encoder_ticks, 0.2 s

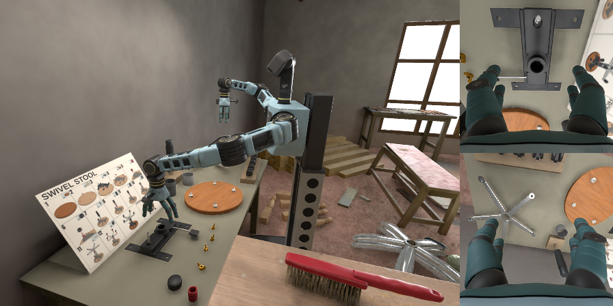R joints 147 70 -124 119 -64 99 136, 376 -289 389, 0 0 -100, 0 100 0, 112, tips 19 -66 131, 19 66 131, -19 66 131, -19 -66 131. L joints 80 47 -97 60 -89 74 0, 567 378 114, 0 0 -100, 97 -22 0, 110, tips 19 63 132, 19 -63 132, -19 -63 132, -19 63 131. Torso joints 651. Base. Camera 227 1143 670, 7 -94 -34, -100 -8 2
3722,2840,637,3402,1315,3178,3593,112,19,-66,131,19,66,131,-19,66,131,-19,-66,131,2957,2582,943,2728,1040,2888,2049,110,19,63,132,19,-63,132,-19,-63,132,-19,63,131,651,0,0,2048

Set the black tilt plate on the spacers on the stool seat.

3722,2840,637,3402,1315,3178,3593,112,19,-66,131,19,66,131,-19,66,131,-19,-66,131,2950,2577,942,2721,1040,2881,2048,104,19,60,131,19,-60,131,-19,-60,131,-19,59,130,651,0,0,2048
